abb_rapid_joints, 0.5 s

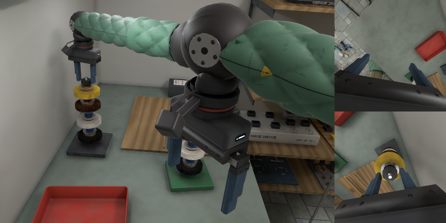R joints 103 14 97 73 -105 -82 58, 663 -914 316, 0 -2 -100, 59 -80 2, 50. L joints 106 12 -89 78 104 -97 67, 825 -124 474, 0 0 -100, 0 -100 0, 110. Torso joints 718. Base. Camera 1091 112 777, -56 -68 -48, -79 61 6
T_ROB_R: MoveAbsJ [103.1,14.3,97.4,72.8,-104.7,-82.3,57.9], vmax, fine, tool0;
T_ROB_R: g_MoveTo 50.1;
T_ROB_L: MoveAbsJ [106.1,12.4,-88.8,78.5,104.1,-97.4,67.3], vmax, fine, tool0;
T_ROB_L: g_MoveTo 110.0;
Set_torso [717.8];
Set_base [0.0,0.0,0.0];

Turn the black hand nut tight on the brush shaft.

T_ROB_R: MoveAbsJ [107.2,15.4,102.0,72.6,-109.5,-79.2,-2.7], vmax, fine, tool0;
